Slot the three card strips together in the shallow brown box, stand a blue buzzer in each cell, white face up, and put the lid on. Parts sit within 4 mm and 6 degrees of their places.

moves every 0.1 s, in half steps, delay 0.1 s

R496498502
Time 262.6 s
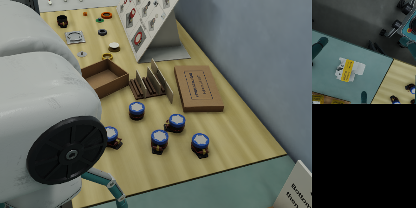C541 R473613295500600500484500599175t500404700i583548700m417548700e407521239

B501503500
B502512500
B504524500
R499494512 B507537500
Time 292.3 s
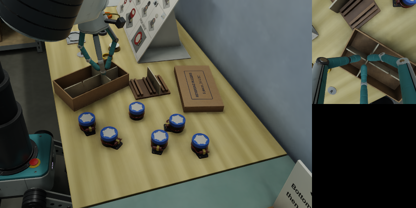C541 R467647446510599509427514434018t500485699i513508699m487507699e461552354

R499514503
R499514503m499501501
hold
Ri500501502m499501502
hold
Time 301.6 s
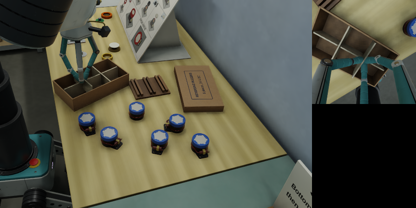C541 R453648434499600500427500432000t500493699i503503699m496503699e457551349

Rt500501500i500500501m500500501
Rt500499500i501500500m499500500
Rt500499500i501500500m499500500
Rt500498499i501500499m498500499
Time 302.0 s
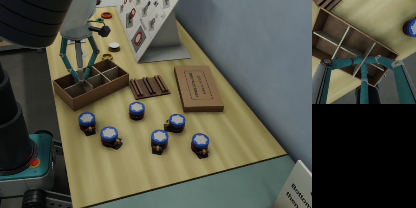C541 R453647434499600500427500432002t500491699i505504700m494504700e457551349

Rt500498499i502501499m498501499
Rt500494500i507503500m494503500
hold
Rt500497501i505502501m495502501
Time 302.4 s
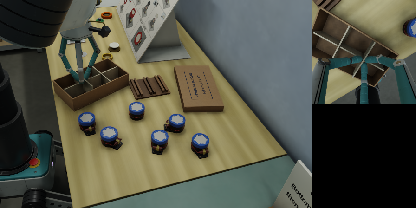C541 R453648434499600500427500432009t500488698i508506699m492506699e457551349

hold
R499494503i501500500
R498486501i501500500
R498478501502500499500
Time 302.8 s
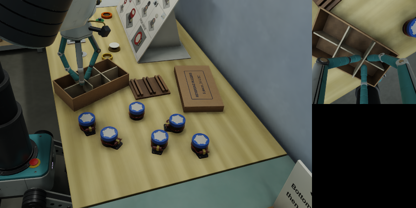C541 R453647434499600500427500432017t500485699i513508699m487507700e457551349

R496472502
R496476502504500495500
R496486502507502492500
R496494500509502488500
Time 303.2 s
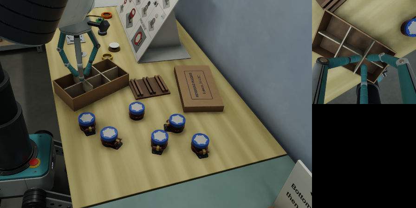C541 R453643434501600502427502432018t500485699i513508699m487507700e457549347

R493498499510504485500
R494500501509504488500
R495500503508502489500
R496498502
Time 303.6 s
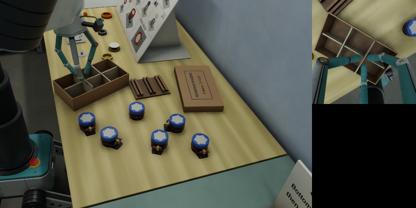C541 R453643434508599508426511434018t500485699i513508699m487507700e454549343

R498498501503500496500
hold
hold
hold
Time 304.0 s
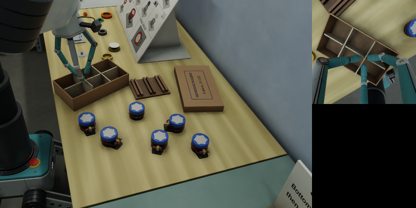C541 R453643434511599509426514434018t500485699i513508699m487507700e453549342

R500498504
R504498507
R507498510500498500500
R507500510
R504506507
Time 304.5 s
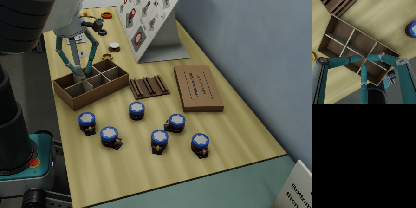C541 R454643435510599509426514434018t500485699i513508699m487507700e453550343

R502512504
R499516503
R498520501
R498522501
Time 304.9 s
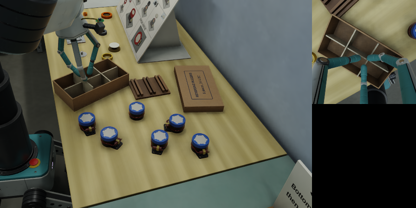C541 R455645436510599510426514434017t500485699i513507699m487507699e453550343

R498522501
Ri502501501
R499508503
R499508503m498501501
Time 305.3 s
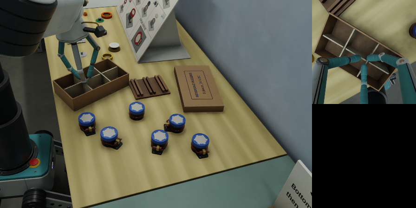C541 R455647435510599510426514434016t500485699i513507699m488507699e453552344

hold
Rm497501502
Ri502502502
R499502503m497502502
R499494503m496502502
R499484503i503502502
R498474501i503501502e499482494
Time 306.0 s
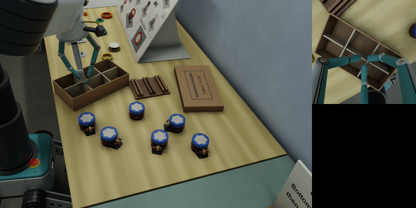C541 R455647436510599509426514434017t500485699i512508699m488508699e453552344

R496474502i500499500m500499500
R496482502m502499499
Ri498499499
R498496501
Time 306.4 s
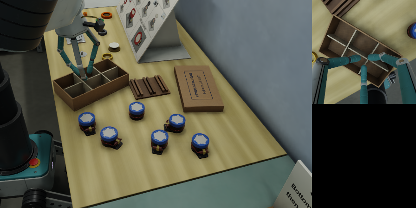C541 R455644436510599510426514434019t500485699i514508700m486508700e454549344

hold
hold
R499488498498496501500t500494500i505503499m496503500
R500480491498492501500t500489500i509505499m491505500
R506478469496480502500t500484500i514508500m486508500
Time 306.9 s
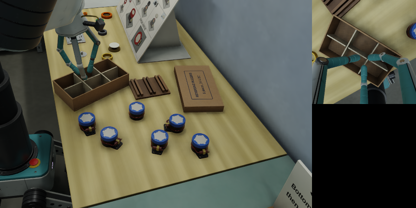C541 R455643435510599509427514433024t500481699i516509699m484509700e454549343

R509486445496468505500t500488500i511506500m489506500
R515490415492452507500
R520492394490440507500
R521490384489432506500
